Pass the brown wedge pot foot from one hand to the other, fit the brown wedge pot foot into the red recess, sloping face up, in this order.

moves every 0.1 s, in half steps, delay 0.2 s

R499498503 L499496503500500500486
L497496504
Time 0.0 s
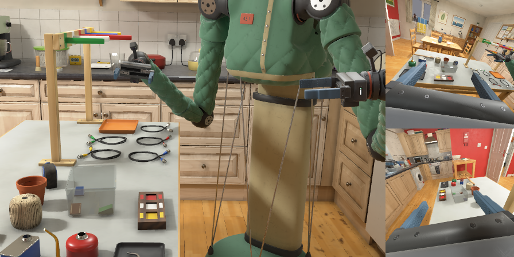C515 R447562640502515401401489496110e511625775 L564545508401511513513496599110e658604601

L496496505499500498472
L484498508495504496500
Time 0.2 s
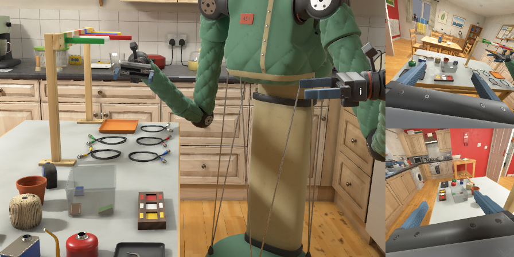C515 R447562640502515401401489496110e511625775 L564545508401511513513496599098e658604601

L467500511491506491487
L445504516485510485500
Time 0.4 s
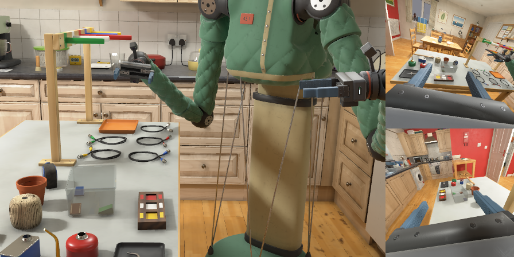C515 R447562640502515401401489496110e511625775 L563545508402512514514497599082e658603600

L426506519478512480486
L414510521475516475500
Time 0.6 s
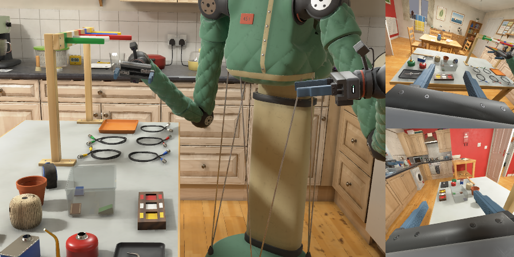C515 R447562640502515401401489496110e511625775 L558546509403517516517501599069e658601597

L410512523474516473486e471466441
L408514524474518473500
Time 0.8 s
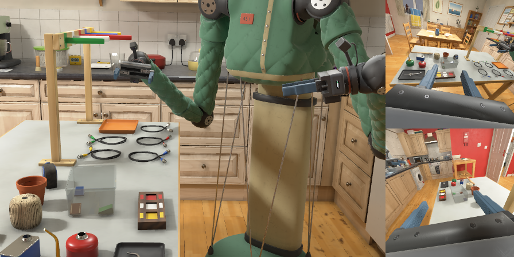C515 R447562640502515401401489496110e511625775 L549548511406527520522508597055e656598592

L408516524472518474486
L410518523472516474500
